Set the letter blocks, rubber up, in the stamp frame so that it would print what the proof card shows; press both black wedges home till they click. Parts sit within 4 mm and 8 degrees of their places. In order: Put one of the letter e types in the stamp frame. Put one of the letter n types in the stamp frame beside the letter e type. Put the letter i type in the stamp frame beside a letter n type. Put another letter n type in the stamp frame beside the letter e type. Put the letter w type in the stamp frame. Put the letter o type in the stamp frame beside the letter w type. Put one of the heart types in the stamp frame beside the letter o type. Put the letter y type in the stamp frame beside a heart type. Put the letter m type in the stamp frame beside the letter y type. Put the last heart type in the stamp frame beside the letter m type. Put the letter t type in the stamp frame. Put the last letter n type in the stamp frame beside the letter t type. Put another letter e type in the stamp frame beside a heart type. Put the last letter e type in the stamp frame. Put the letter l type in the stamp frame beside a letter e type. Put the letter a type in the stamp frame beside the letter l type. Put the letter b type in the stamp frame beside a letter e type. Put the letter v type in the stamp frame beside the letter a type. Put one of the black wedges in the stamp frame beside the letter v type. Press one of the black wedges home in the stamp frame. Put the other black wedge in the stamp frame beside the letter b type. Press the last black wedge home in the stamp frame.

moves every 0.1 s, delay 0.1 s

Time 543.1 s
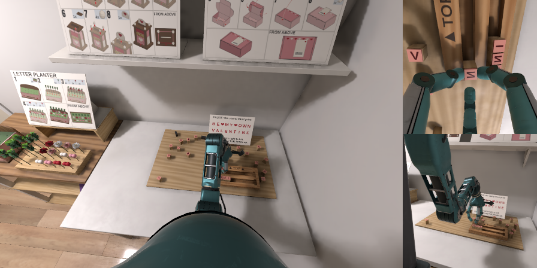C550 R525682344500598482439485422025t500483652i517510653m478513653e506644277

R498504497507500499500
R497504497506500499500
R498503498
R499502500501500500500
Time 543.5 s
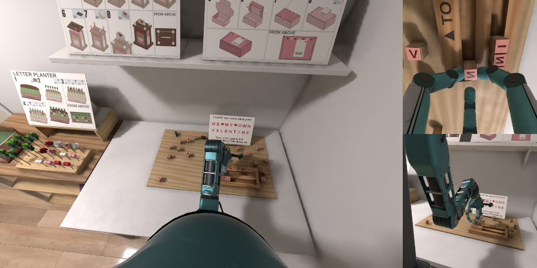C550 R524684343501600491439493421025t500483652i517510653m478513653e505646272

hold
hold
Rt500495500i502501500
Rt500496499i503502500
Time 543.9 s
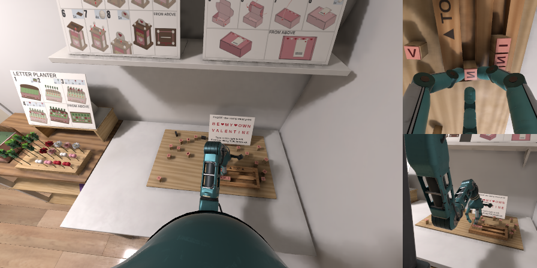C550 R524684343501600491439493421026t500482652i517510653m478513653e505646272

Rt500496499i504502500
Rt500496499i502501500
Rt500497501
Rt500499501
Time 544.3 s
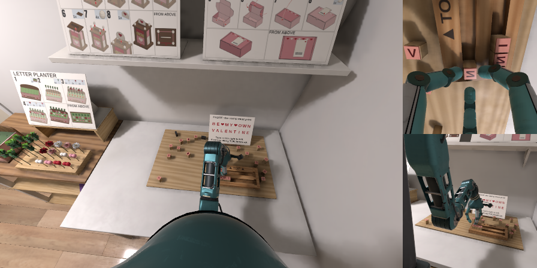C550 R524684343501600491439493421032t500477651i520512653m478513653e505646272

Ri500500499
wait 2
R500492500
R503483502
R515481516502505500500
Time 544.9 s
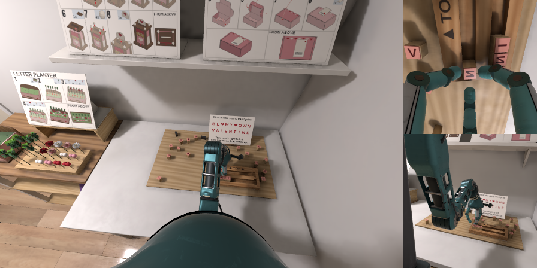C550 R524681343501600491439494421032t500477652i520512652m478513653e505645273

R529484531505510500500
R538488540506512500500
R541492543506512500500
R542496542507511500500
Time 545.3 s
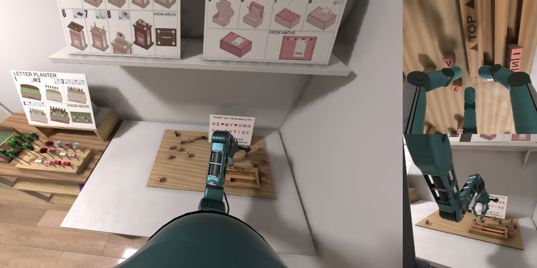C550 R539675359499600499427499431032t500477652i520512652m478513653e512638287

R541499541508510500500
R538501537509508500500
R532504532509507501500
R519508519
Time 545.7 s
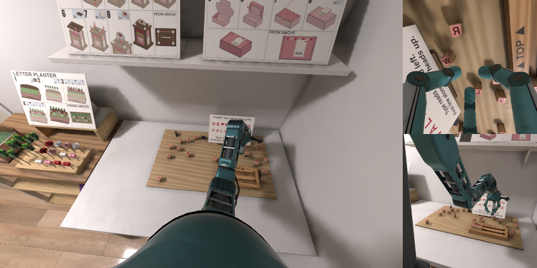C550 R554675374499600509420504440032t500477652i520512652m478513653e520629297

R506509507
R500506500
R499502499501500499500
hold
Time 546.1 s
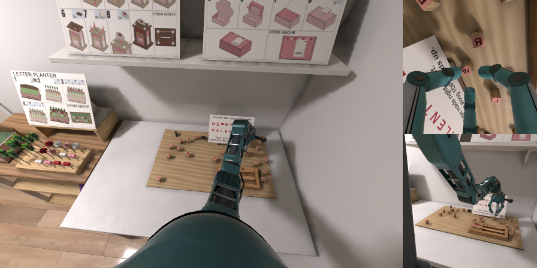C550 R557678377499599512419506442032t500477652i520512652m478513653e521628298

hold
R499509501500501500500t500498501i502501500
R498517501
R498518501500501500500
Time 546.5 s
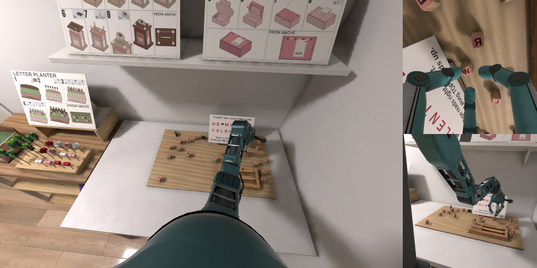C550 R556681377499599512418506443033t500476652i521512652m478513653e521628298

R500516501t500499500
R500511501
R500507500
R500503500
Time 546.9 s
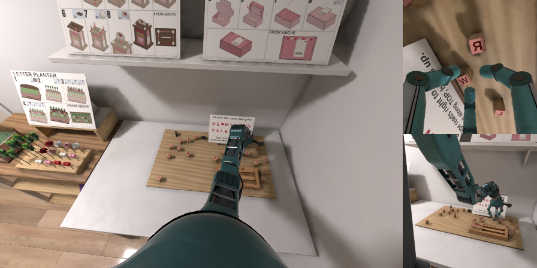C550 R556687378499599512418506443034t500475653i522513652m478513653e521628298

hold
hold
Rt500505500m503498501
hold
Rt500505500
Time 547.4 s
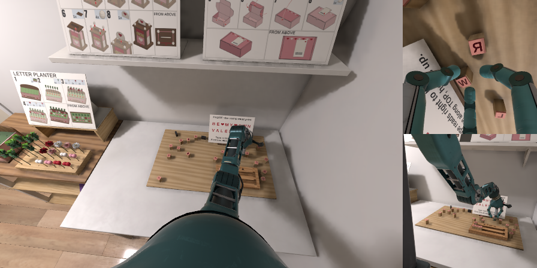C550 R556687378499599512418506444032t500477653i522513652m479512653e521628298

Rt500504500m505497499
hold
hold
Rt500503499m504497499
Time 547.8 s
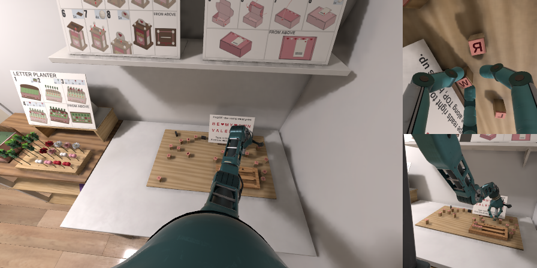C550 R556687378499599512418506444027t500481653i522513652m482510653e521628298

Rt500504498m506497498
Rt500505498
Rt500506498m507496497
Rt500506498
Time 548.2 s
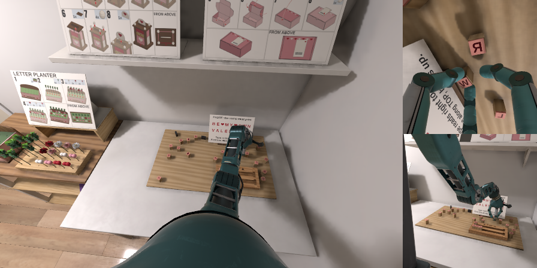C550 R556687378499599512418506444026t500482653i522513652m483510653e521628298

hold
R500499500
R500492500
R500482501500501501500
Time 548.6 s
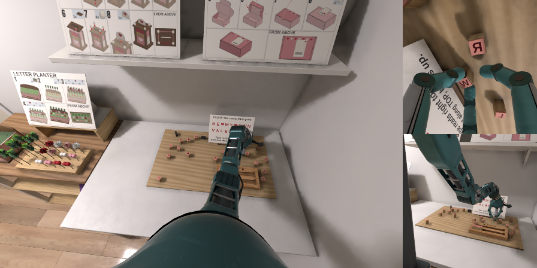C550 R556687378499599512418506444025t500482653i522513652m483510653e521628298

R496471509502507503500
R492464517504515506500
R489469519503528510500
R488479515501540513500
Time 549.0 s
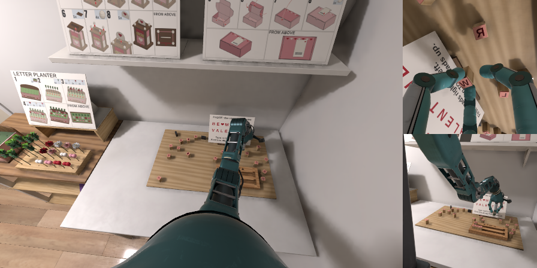C550 R553673384494598517407500464025t500482653i522513652m483510653e521622305

R491488508501546514500
R495493502502548513500
R497495497503548512500
R498496496504548512500
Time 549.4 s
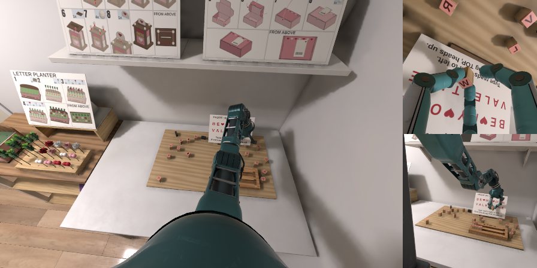C550 R550669385489596525404483524025t500482653i522513652m483510653e522612312

R499498495504548511500
R499499496504548511500
R499502496504548510500
R501503496504548510500
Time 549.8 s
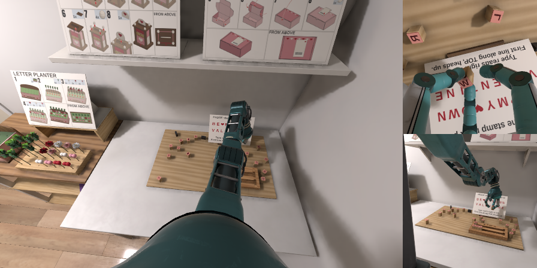C550 R550669384497593537448467578025t500482653i522513652m483510653e523609313

R501505496504548510500
R501505496504548511500
R500506496503548511500
R500506495502548512500
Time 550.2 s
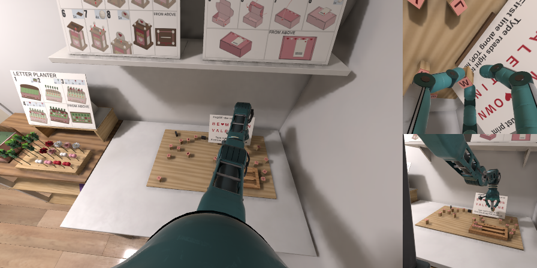C550 R550671382511591540517458589025t500482653i522513652m483510653e526609312

R499503492500548513500
R498501488498548514500
R497500483496547514500
R496500479494547514500
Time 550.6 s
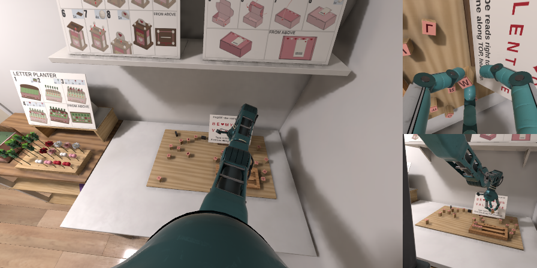C550 R550672378519594528578469554025t500482653i522513652m483510653e529612309

R494499474493546514500
R493498470492546513500
R491499467492546511500
R489499465493547508500
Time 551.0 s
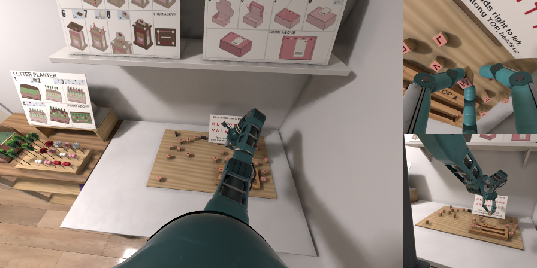C550 R546671364510599504598491484025t500482653i522513652m483510653e529623300

R488499464493547507500
R487499464492548506500
R486501465491548507500
R485504469490545508500
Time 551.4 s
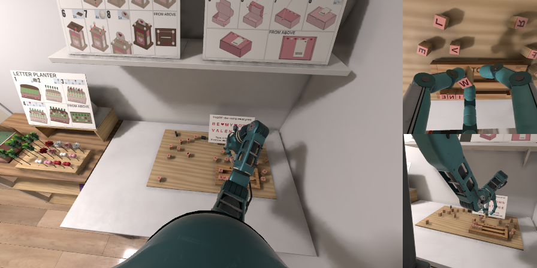C550 R541671350500600491571494430025t500482653i522513652m483510653e524636286

R488514480492531507500
R491522491496515504500
R494521497498505501500
R497514499
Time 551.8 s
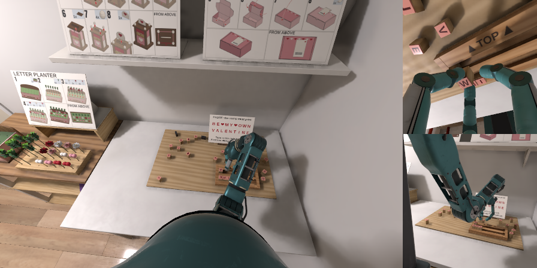C550 R536677343486598484540491409025t500482653i522513652m483510653e521640280

R499506500
hold
hold
R500500500
